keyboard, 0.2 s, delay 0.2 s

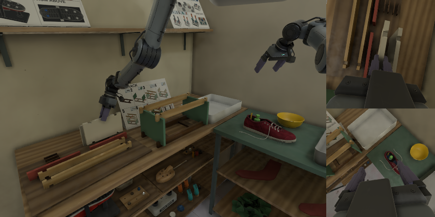R 514 160 907, -10 83 55, 98 0 19, 94. L -345 407 902, -34 88 -32, -69 0 73, 14. Base. Camera 565, -1 37 93, 100 3 0

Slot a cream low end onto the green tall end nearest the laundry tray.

L> d27 r28 w21 e4 x14
